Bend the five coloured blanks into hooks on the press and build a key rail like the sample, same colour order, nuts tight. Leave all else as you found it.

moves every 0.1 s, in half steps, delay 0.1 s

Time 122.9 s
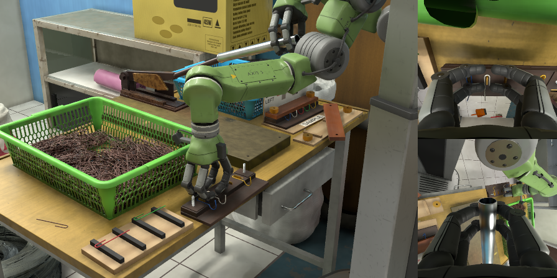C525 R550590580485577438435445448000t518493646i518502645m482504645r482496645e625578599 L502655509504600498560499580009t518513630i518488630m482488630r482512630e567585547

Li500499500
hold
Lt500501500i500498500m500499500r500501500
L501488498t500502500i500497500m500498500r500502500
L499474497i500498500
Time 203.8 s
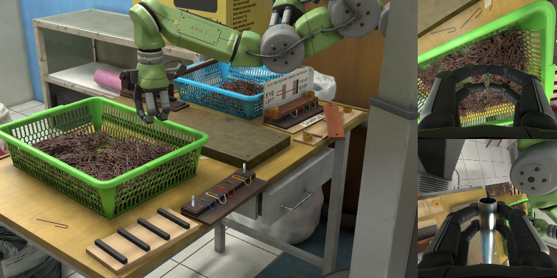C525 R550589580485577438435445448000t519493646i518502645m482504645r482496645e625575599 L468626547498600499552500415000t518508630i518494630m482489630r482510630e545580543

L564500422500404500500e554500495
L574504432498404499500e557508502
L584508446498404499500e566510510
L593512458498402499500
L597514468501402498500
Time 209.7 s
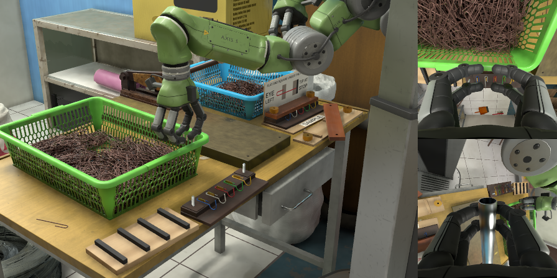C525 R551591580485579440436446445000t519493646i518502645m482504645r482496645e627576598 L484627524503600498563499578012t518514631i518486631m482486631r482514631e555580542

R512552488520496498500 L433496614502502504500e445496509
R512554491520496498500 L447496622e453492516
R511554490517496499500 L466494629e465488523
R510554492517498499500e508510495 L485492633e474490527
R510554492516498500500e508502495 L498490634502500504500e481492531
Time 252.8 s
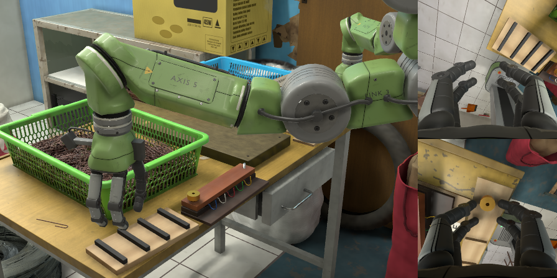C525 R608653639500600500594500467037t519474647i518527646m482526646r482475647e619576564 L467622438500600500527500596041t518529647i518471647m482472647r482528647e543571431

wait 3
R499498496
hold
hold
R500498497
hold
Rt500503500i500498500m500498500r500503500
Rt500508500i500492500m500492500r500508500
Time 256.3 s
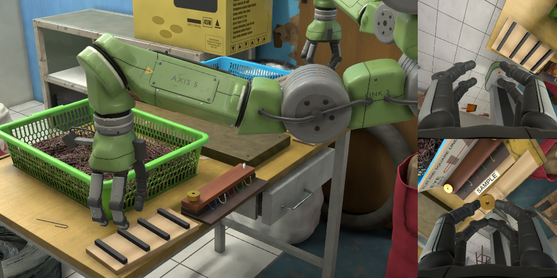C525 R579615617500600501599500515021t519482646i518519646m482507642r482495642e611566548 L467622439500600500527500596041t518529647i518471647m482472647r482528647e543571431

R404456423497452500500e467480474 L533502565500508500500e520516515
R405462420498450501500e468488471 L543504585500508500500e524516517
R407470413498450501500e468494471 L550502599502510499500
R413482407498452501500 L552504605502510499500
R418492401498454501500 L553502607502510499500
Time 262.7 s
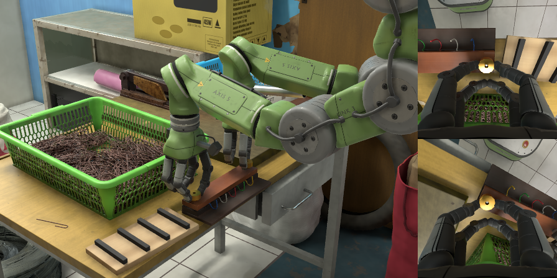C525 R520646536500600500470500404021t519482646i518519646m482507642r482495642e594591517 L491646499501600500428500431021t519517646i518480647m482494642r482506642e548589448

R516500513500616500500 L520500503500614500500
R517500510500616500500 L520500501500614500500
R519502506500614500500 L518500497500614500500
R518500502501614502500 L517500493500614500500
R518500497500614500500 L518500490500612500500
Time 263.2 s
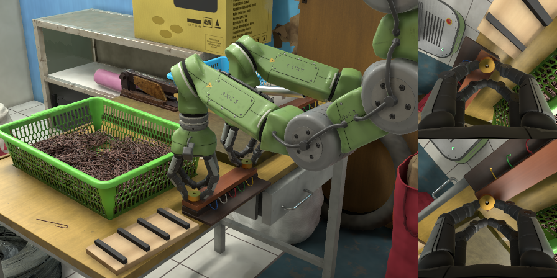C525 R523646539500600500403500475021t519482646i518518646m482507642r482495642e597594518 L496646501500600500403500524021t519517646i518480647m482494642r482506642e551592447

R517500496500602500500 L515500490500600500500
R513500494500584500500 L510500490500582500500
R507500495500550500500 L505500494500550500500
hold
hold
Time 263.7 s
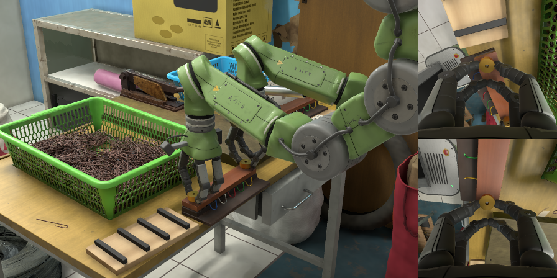C525 R527646539500600500414500552021t519482646i518518646m482507642r482495642e600597517 L498647498499600500448500586021t519517647i518480647m482494642r482506642e553595445

hold
Rt500509497i500489496m500495498r500505498 Lt500492497i500513496m500505498r500495498
Rt500499500i500499500m500499500r500501500 Lt500501500i500501500m500501500r500499500
Ri500501500m500501500r500499500 Li500499500m500499500r500501500
Rt500499500i500501500m500502500r500498500 Lt500501500i500499500m500498500r500502500
Rt500499500i500502500m500502500r500498500 Lt500502500i500498500m500498500r500502500
Rt500498500i500503500m500503500r500497500 Lt500503500i500498500m500497500r500503500
R502500499t500491500i500508500m500514502r500485502 Lt500508499i500492499m500487502r500513502
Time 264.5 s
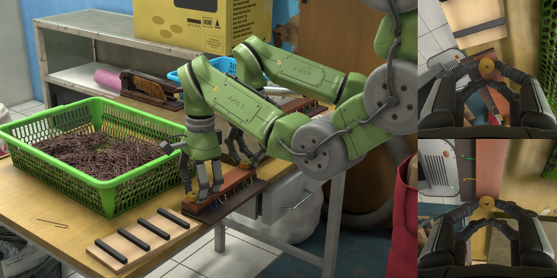C525 R527646539500600499415500553026t519479646i518521646m482509643r482493642e600597517 L498647498500600500449500586027t519520647i518477647m482492642r482508642e553595445

Rt500490500m500516503r500483503 L502498499t500508500m500484504r500516504
Rt500494500m500514503r500484503 Li500495500m500485503r500515503
Rt499500500m500509502 Li500499500m500490502r500510502
Rt500502500r500495501
Rr500497501 Li500501500m500497501r500503501
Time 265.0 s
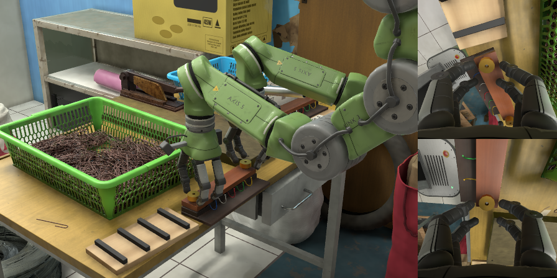C525 R527647539500600500415500552042t518470647i518528647m482526646r482474646e600597517 L498647498500600500449500586042t519528647i518470646m482474646r482526646e553595445

R498498501500484500500 L500498503500484500500
R495496503500454500500m500501500 L496496505500456500500
R491494504500422500500 L493494507500426500500
R487494502500400500500 L491494509500404500500
R483494500501390502500 L489494508500394500500
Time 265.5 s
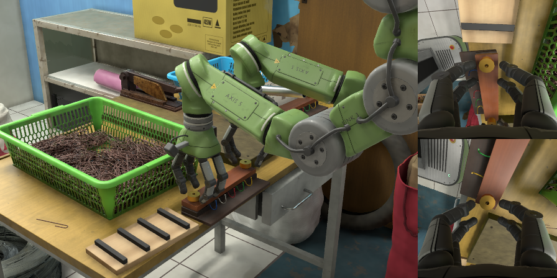C525 R525646539500600499401500516041t519471647i518528647m482528646r482472647e599596518 L497646500500600500421500562041t519529647i518471646m482472647r482528647e552593446

R482496495501386502500 L486494505500390500500
R484496492500384500500 L484496502500390500500
R488498489500384500500 L484498499500390500500
R490498485500386500500 L487498495500390500500
R493498483500386500500 L489498491501390502500
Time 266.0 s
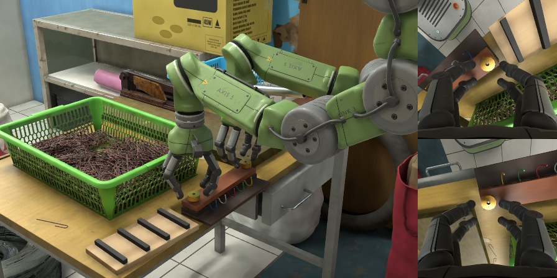C525 R521645538500600500434500424041t519471647i518528647m482528646r482472647e595593518 L493645500501600500405501469041t519529647i518471646m482472647r482528647e549589448

R497498482500386500500 L489498488500390503500
R500498483500386500500 L491498487500390500500
R503500480500386500500 L494500485500390500500
R505498482500384500500 L496500483500390500500e501498494
R510500483500384500500e503494498 L500498483500390500500e504496492
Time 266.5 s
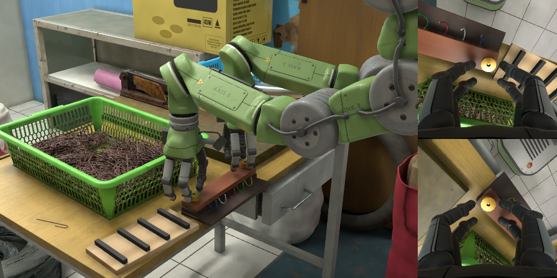C525 R520645533501600500530500405041t519471647i518528647m482528646r482472647e594591517 L490645497500600500473500404041t519529647i518471646m482472647r482528647e549585447

R511498485498386501500 L503498483500390500500
R518500487498386501500 L507500483500390500500
R519500492500386500500 L508498484500390500500
R518498495501384502500 L512498486500390500500
R519498496500386500500 L515500490500390500500
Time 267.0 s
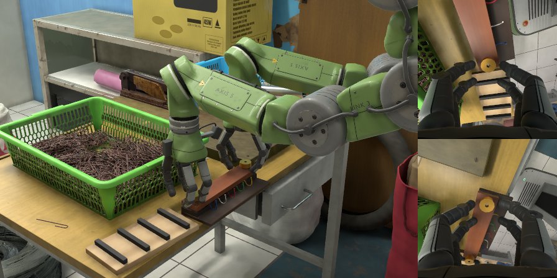C525 R523645530500600500597500476041t519471647i518528647m482528646r482472647e598589515 L491645493500600500565500424041t519529647i518471646m482472647r482528647e551583444

R520498501500386500500 L518500490498390501500
R519500506500384500500 L518498495498390501500
R517500510500384500500 L519498499500390500500
R515500511500386500500 L518500502501390502500
R512502514500386500500e506496501 L517502503500390500500e508494497
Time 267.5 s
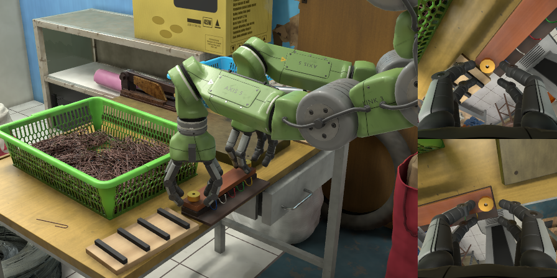C525 R528645531500600500571500571041t519471647i518528647m482528646r482472647e603587515 L495645492500600500599500512041t519529647i518471646m482472647r482528647e554580442

R509504516500386500500 L516504506500388500500
R506504515500392500500 L514504510500396500500
R503504515500406500500 L511502509500410500500
R502502510500432500500 L509502506500436500500
R501500504500466500500 L505500504500468500500
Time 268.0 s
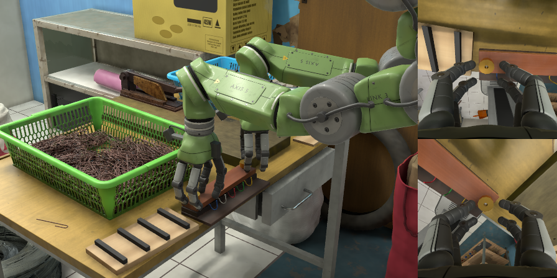C525 R529647535500600500487500599041t519471647i518528647m482528646r482472647e604585515 L498646494500600500554500584041t519529647i518471646m482472647r482528647e555577442

L503500500
R502498499
hold
hold
R500498497t500503500i500497500m500497500r500503500 L502498499t500497500i500502500m500503500r500497500
R501498494t500508500i500492500m500492500r500508500 L502496496t500491500i500508500m500508500r500492500
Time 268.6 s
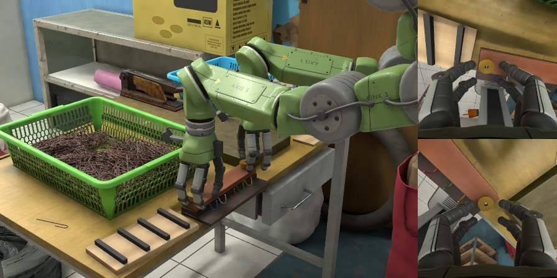C525 R529646536500600500478500598041t519472647i518528647m482528646r482472647e604585516 L499647494500600500547500588041t519528647i518471646m482472647r482528647e555577442

Rt500512500i500488500m500488500r500512500 Lt500488500i500512500m500512500r500488500
R502500496500506500500t500512500i500488500m500488500r500512500 L500498497500504500500t500488500i500512500m500512500r500488500
R501500494500532500500t500502499i500498499m500498499r500503499 L498498494500530500500t500495500i500510500m500505500r500495500
R500500490500564500500t500506497i500490496m500493497r500507497 L494500492500560500500t500500499i500499500m500505500r500495500
R500500486500592500500t500512494i500481492m500486493r500514493 L490500490500586500500t499493497i500507497m500505498r500495498
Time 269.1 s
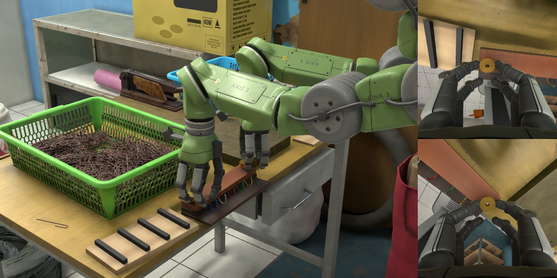C525 R529646534500600500493500600024t519480647i518521647m482517646r482484646e604585515 L498646493500600500559500581023t519519648i518480648m482484647r482516647e555577442

R497500482500606500500t500516494i500478491m500482492r500518492 L489500491500602500500t499486494i500516493m500513494r500487494
R493498483500614500500t500515494 L487500492500608500500t500481493i500524490m500520490r500480490
R490498485500616500500t500517493i500477490m500491496r500510496 L485500493500610500500t500481493i500525490
R488498489500616500500 L486498498500610500500
R486498490500616500500 L486498500500610500500
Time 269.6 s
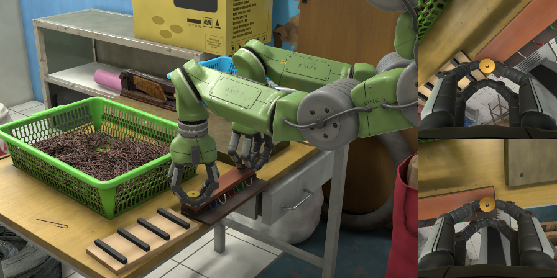C525 R527647530500600500578500563021t519481646i518519646m482506641r482495642e603588515 L495646491500600500600500503021t519517647i518480647m482494642r482506642e554580442

R485498493500616500500 L486498505500608500500
R483498497500616500500 L487500506500608500500i500525489
R484498502500616500500e487502502 L488500511501610502500e487518509
R486498505500616500500e490496502 L492498513500610500500e488518511
R487498509500616500500 L495498513500610500500
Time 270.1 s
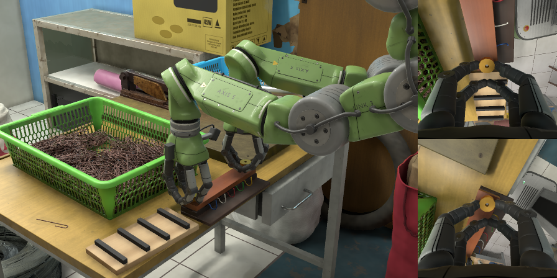C525 R522647530500600499594500465021t519482646i518519646m482506641r482495642e598590515 L491647493500600500559500419021t518517647i518480647m482494642r482506642e551583444

R488498511500616500500 L496500515500608500500
R490498514500616500500 L500500517500608500500
R494498516500614500500 L504498517500608500500
R497498517502616499500 L509498516500610500500
R500498517502616499500 L510500515500610500500
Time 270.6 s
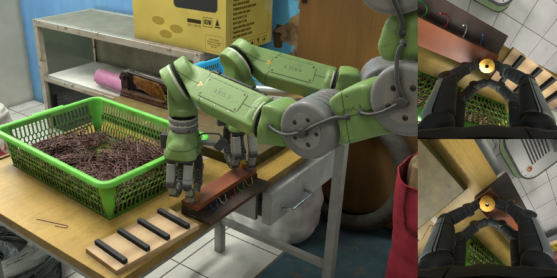C525 R520647533500600499519499402021t519482646i518519646m482506641r482495642e595591516 L490647497500600500467500406021t518517647i518480647m482494642r482506642e549586447

R504498517500616500500 L514500512502610499500
R509498516501616502500 L514498510502610499500
R512498514501616502500 L517500507500610500500
R515498511500616500500 L518500505500608500500
R517498507500616500500 L520498501500608500500
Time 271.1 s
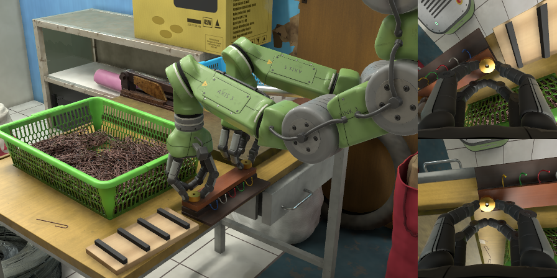C525 R521647538500600500425500433021t519482646i518519646m482506641r482495642e595594518 L493647500500600500403500475021t518517647i518480647m482494642r482506642e549588448

R518500505500616500500 L519500496500608500500
R518500502500616500500 L518500495500610500500
R519498499500612500500 L517500493500608500500i499525489
R517498496500602500500 L513498491502596499500i499525489
R513500494500584500500 L510498490502578499500i499525489
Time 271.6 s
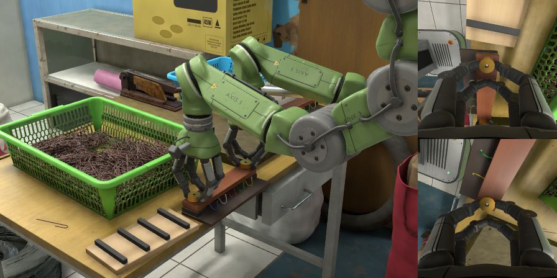C525 R526647538500600500404500528021t519482646i518519646m482506641r482495642e598597517 L498647499500600500424500565021t518517647i518480647m482494642r482506642e552592446

R508498494500550500500 L505500494500548500500i499525489
R503498498500520500500 Li499525489
Li498525490
Li498525489
Li498525489
Li498525489
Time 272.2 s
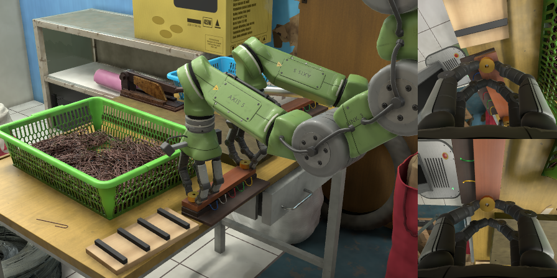C525 R527647538500600500417500556021t519482646i518519646m482506641r482495642e600598517 L498647498500600500445500584021t518517647i518480647m482494642r482506642e553593445

Rt500509497i500488496m500495498r500505498 Lt500491497i499513496m500506498r500494498
Rt500499500i500499500m500499500r500501500 Lt500499500i500501500m500501500r500499500
Ri500501500m500501500r500499500 Lt500501500i500499500m500499500r500501500
Rt500499500i500501500m500502500r500498500 Lt500502500i500499500m500499500r500501500
Rt500499500i500502500m500502500r500498500 Lt500502499i500499499m500498499r500502499
Rt500498500i500502500m500503500r500497500 Lt500503500i500498500m500497500r500502500
Rt500491500i500508500m500513502r500485502 L502498499t500507500i500492500m500487502r500513502
Ri500507500m500516503r500483503 Lt500508500i500491500m500483503r500517503
Rt500496500i500505500m500514503r500484503 Li500494500m500484503r500516503
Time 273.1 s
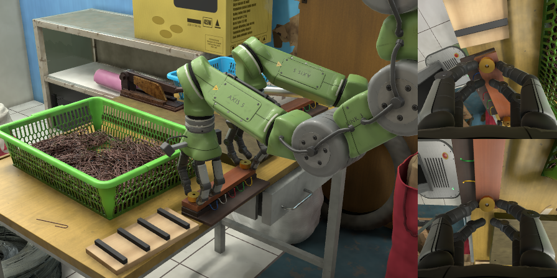C525 R527647538500600500417500556036t519474647i518525646m482515643r482485644e600598517 L498647498500600500445500584035t518524647i518474647m482486644r482514644e553593445

Rm500509502 Li500499500m500490502r500510502
Rr500495501 Lr500506501
Rm500503501r500497501 Li500502500m500497501
R500498500500482500500 L500498500500482500500i500501500m500498500
R495496503500450500500 L496496505500452500500
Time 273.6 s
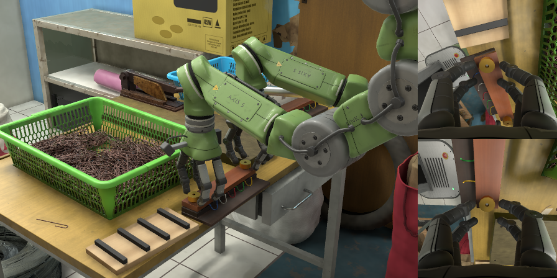C525 R527647538500600500417500555041t519472647i518528646m482527646r482472646e600598517 L498647498500600500445500583041t518529647i518471647m482472647r482528646e553593445

R491496504500420500500 L491496509500420500500
R485494503500398500500 L488494511500396500500e486490512
R483494500500386500500 L486494508500384500500e486492512
R483494497500382500500 L485494503500382500500
R485496493498380501500 L484496499500382500500
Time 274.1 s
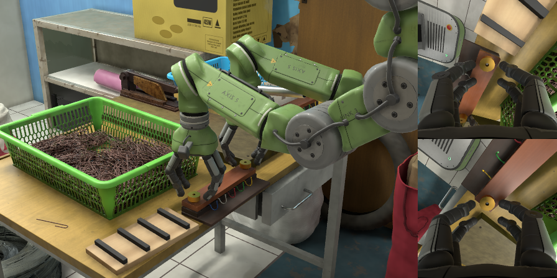C525 R523646539500600500403500478041t519472647i518528646m482528646r482472647e597595518 L495646500501600500401501517041t518529647i518471647m482471646r482528646e551591447

R488498489500380500500 L484498494500382500500
R490498485500382500500 L485498493500382500500
R493498483500382500500 L488498489500382500500
R497500482500382500500 L490498485498382501500
R499498481500382500500 L493498483498382501500
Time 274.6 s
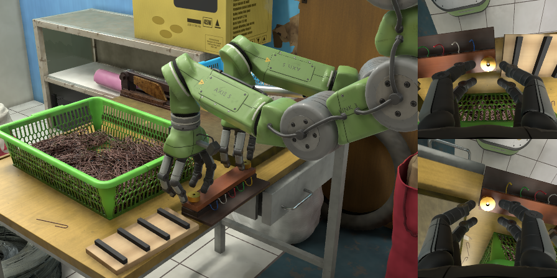C525 R520646535500600500472500404041t519472647i518528646m482528646r482472647e594592517 L491645499501600500437501423041t518529647i518471647m482471646r482528646e549587447

R502498482498380501500 L497500482500380500500
R507498483498380501500 L500500483501380502500
R513500484500382500500 L505500482500382500500
R514498485501382502500 L507498483500382500500
R516498489500382500500 L511498485500382500500
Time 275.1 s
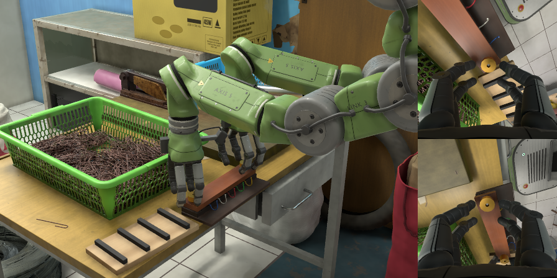C525 R521646531500600500570500428041t519472647i518528646m482528646r482472647e596590516 L491646494500600500536500407041t518529647i518471647m482471646r482528646e550584445

R520500493500380500500 L514500485498380501500
R520500498500380500500e510498498 L516498489500380500500e513494491
R520498501500382500500e516496498 L520498493500382500500e508502494
R520498503500382500500 L519498499500382500500
R519500506500382500500 L520500501500382500500
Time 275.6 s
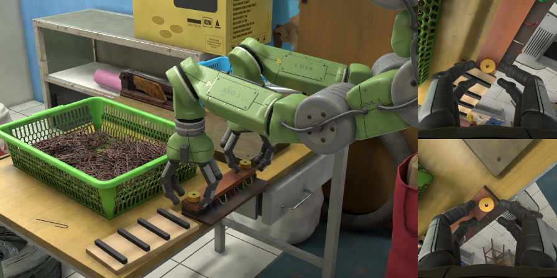C525 R525645530500600500597500526041t519472647i518528646m482528646r482472647e600589515 L494645492500600500599500486041t518529647i518471647m482471646r482528646e553582442

R517502510500380500500 L520504503500382500500
R515504514500380500500 L519504506500382500500
R510504515500388500500 L516504508500388500500
R508504514500402500500 L512504511500402500500
R502502510500430500500 L509502509500430500500
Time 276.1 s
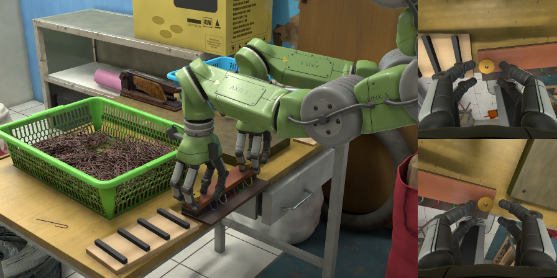C525 R529646533500600500528500596041t519472647i518528646m482528646r482472647e604587515 L498647493500600500563500577041t518529647i518471647m482471646r482528646e555578441

R502500506500466500500 L504500502500466500500
hold
L500498500
hold
R502500499
R500500497t500505500i500495500m500495500r500505500 L503498498t500494500i500506500m500505500r500495500
R501498494t500511500i500489500m500489500r500511500 Lt500488500i500512500m500511500r500489500
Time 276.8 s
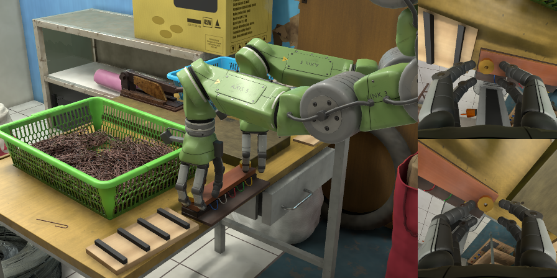C525 R529647534500600500505500600041t519472647i518528646m482528646r482472647e604586515 L499647494500600500544500590041t518529647i518471647m482471646r482528646e555577442

R501498494t500512500i500488500m500489500r500512500 L502496496t500487500i500512500m500512500r500488500
Rt500511500i500488500m500488500r500512500 Li500512500m500512500r500488500
R502500496500518500500t500502498i500496498m500497498r500503498 L499498496500518500500t500499499i500500499m500505500r500495500
R501500492500550500500t500507496i500487494m500491495r500509495 L497500492500548500500m500505500r500495500
R498500487500580500500t500513493i500479490m500485492r500515492 L493500490500580500500t500490496i500513495m500507497r500493497
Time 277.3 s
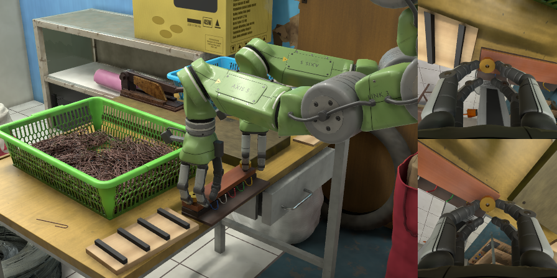C525 R529647533500600500510500600023t518481648i518520648m482515646r482485646e604586515 L499646493500600500548500588024t518519648i518480648m482485647r482514647e555577442

R494498485500602500500t500515494r500514493 L489498488501602502500t500483494i500522492m500515493r500485493
R490498485500614500500t500517494i500478491m500489496r500511496 L486498490501614502500t500480493i500528489m500519490r500481490
R488498486500620500500 L485498493500618500500m500514493
R486498490501620502500 L483498497498620501500t500481492r500488494
R484498494501618502500i500477491r500509496 L484498502500620500500
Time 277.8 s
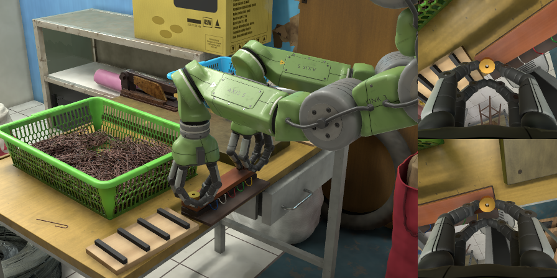C525 R527647530501600500583500555021t518482646i518519646m482506642r482494642e602589514 L496647491500600500598500519021t518518647i518480647m482494643r482505643e555580441

R483498497500620500500 L483498504500620500500
R484498502500620500500 L486498508500618500500
R485498506500618500500 L488498511501618502500
R486498508500618500500e487504502 L492498513500618500500e486518512
R488498511500618500500 L496498515500618500500
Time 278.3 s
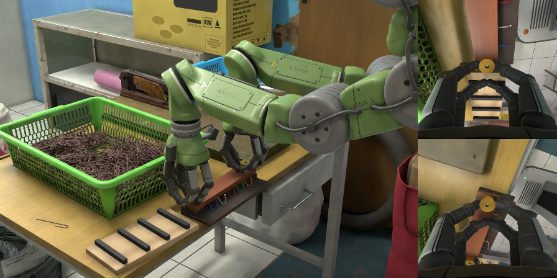C525 R522647530500600500589500455021t518482646i518519646m482506642r482494642e597591515 L491647493500600500564500423021t519517647i518480647m482494643r482505643e551582444

R490498514500620500500 L500498517500620500500
R494498516500620500500 L503498518500620500500
R498498518501620502500 L505498518500618500500
R503498518501618502500 L510498518502618499500
R506498515500618500500 L513498515502618499500
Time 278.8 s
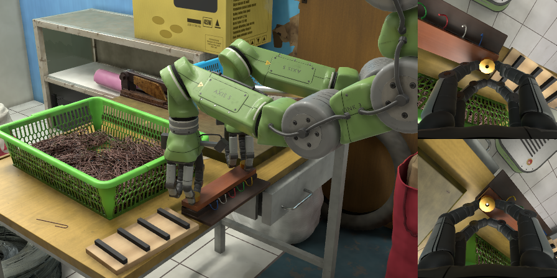C525 R520647534500600500504500400021t519482646i518519646m482506642r482494642e595592517 L490647497500600500465500406021t518518647i518481647m482494643r482505643e549586447

R510498515500620500500 L516498513500620500500
R512500514500620500500 L519498509500618500500
R515500511500618500500 L521498505500618500500
R517498507500618500500 L521498502500618500500
R520498503500618500500 L520498498500618500500
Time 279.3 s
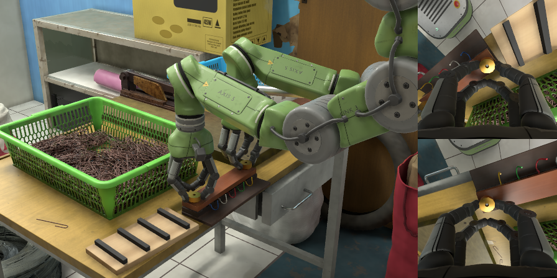C525 R522647538500600500415500447021t518481647i518519646m482506642r482494642e596595518 L494647500500600500401500484021t519518647i518481647m482494643r482505643e550589447

R519500499500620500500 L520500493500618500500
R518500497500612500500 L516498491500612500500
R515498494500598500500 L513498491500598500500
R511498495500570500500 L510498493502570499500
R507498495500534500500 L505498497500534500500
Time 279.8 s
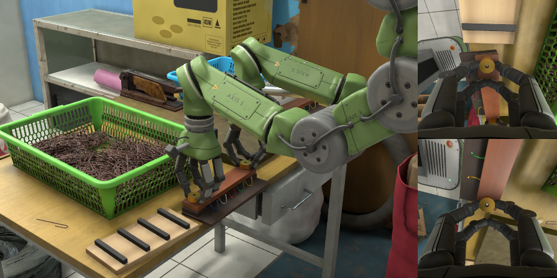C525 R526647538500600500410500543021t518481647i518519646m482506642r482494642e599598517 L498647499500600500433500575021t519517647i518480647m482494643r482505643e553592445

hold
R502500499 L502498499
hold
hold
Rt500509497i500488496m500496498r500504498 Lt500490496i500514495m500506497r500494497
Rt500499500i500499500m500499500r500501500 Lt500499500i500501500m500501500r500499500
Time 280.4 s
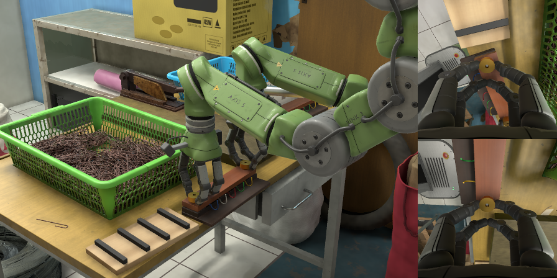C525 R527647538500600500417500556023t518481647i518519647m482506642r482494642e600598517 L499647498500600500445500584022t519518647i518480647m482494643r482506643e554593444

Ri500501500m500501500r500499500 Lt500501500i500499500m500499500r500501500
Rt500499500i500501500m500502500r500498500 Lt500502500i500499500m500499500r500501500
Rt500498500i500502500m500502500r500498500 Li500499500m500498500r500502500
Rt500497500i500502500m500503500r500497500 Lt500502500i500498500m500497500r500503500
Rt500492499i500509499m500513502r500486502 Lt500507499i500493499m500487501r500513501
Ri500509499m500516503r500483503 Lt500509499i500491499m500483502r500517502
Rt500496500i500506500m500515503r500485503 Lt500506500i500495500m500484503r500516503
Ri500501500m500510502r500491502 Li500499500r500510502
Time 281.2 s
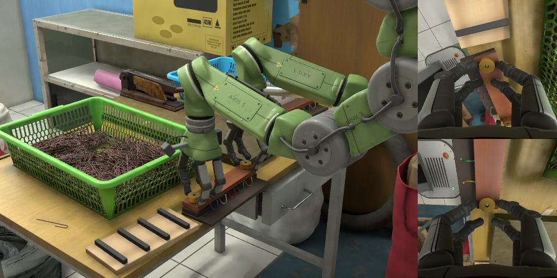C525 R527647538500600500417500556039t518473646i518527646m482518644r482482644e600598517 L499647498500600500445500584037t519526647i518473647m482482644r482518644e554593445

Rr500495501 Lm500495501
Rm500503501r500497501 Lr500503501
R498498501501484502500 L501498502500482500500
R495496503501456502500 L496496505500450500500m500499500r500501500e493500507
R492494503500428500500 L491496509500418500500
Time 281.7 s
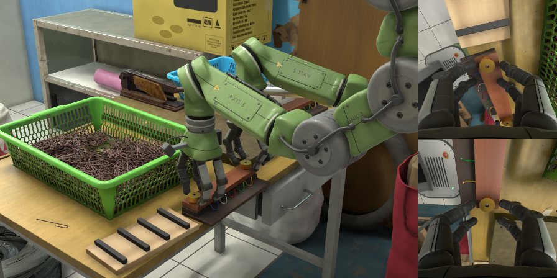C525 R526647538500600500415500552041t518472647i518529646m482528646r482472646e600598517 L499647498500600500442500581041t519528647i518471647m482472646r482528647e553592445

R488492504500408500500 L487494509500398500500
R484492502500398500500 L487494506500386500500
R484496499500394500500 L485494503500382500500
R487496495500392500500 L484496499500380500500
R489498491500392500500 L484498494501380502500
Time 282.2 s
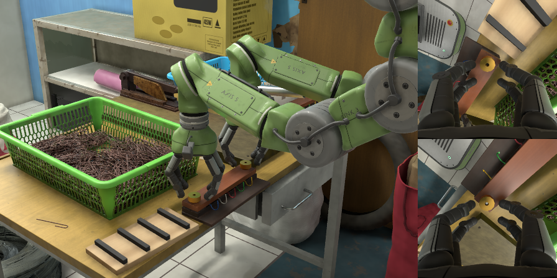C525 R523646538500600500403500476041t518472647i518529646m482528646r482472647e596596518 L495646500501600500400501506041t519528647i518471647m482472646r482528646e551589447

R489498488500392500500 L484498492501380502500
R491498487500394500500 L488500489500382500500
R492498486500394500500 L491498487500382500500
R497500485500394500500 L494498485500380500500
R500498483500392500500 L497498482500380500500
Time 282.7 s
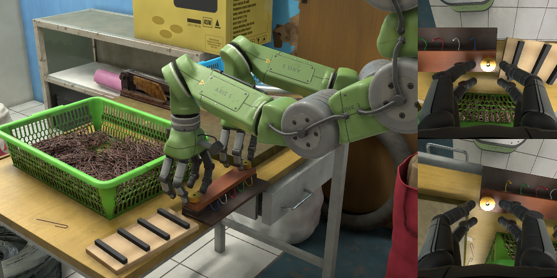C525 R520646536500600500464500407041t518472647i518529646m482528646r482472647e594593517 L491646498500600500446500416041t519528647i518471647m482472646r482528646e549586447

R505498482500392500500 L499498481500380500500e504498492
R507498483498394501500e502496496 L503500480500382500500e506496491
R510498486498394501500 L507500483500382500500
R511500488500392500500 L511500485500380500500
R515500490500392500500 L515498487498380501500
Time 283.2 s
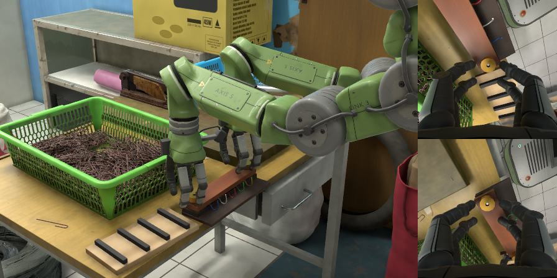C525 R520646532500600499555499417041t518472647i518529646m482528646r482472647e595592516 L491646494500600501548500412041t519528647i518471647m482472646r482528646e551583444

R516498491500394500500 L518498490500382500500
R518500495500394500500 L520498493500382500500
R519500496500394500500 L519500496500380500500
R519500499500392500500 L520500501500380500500
R518502505498392501500 L519502506500382500500
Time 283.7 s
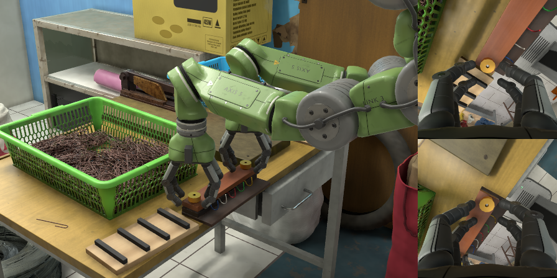C525 R524646530501600500600499497041t518472647i518529646m482528646r482472647e599591515 L495646491500600500600500499041t519528647i518471647m482472646r482528646e554579442

R517504507498394501500e508498501 L517504507500382500500e506492501
R516504508500400500500e506502501 L514504510500388500500e502494503
R511502509501412502500e503504500 L512504511500402500500e501494504
R507502507500438500500 L509502509500430500500
R507502503500470500500 L505500504500466500500
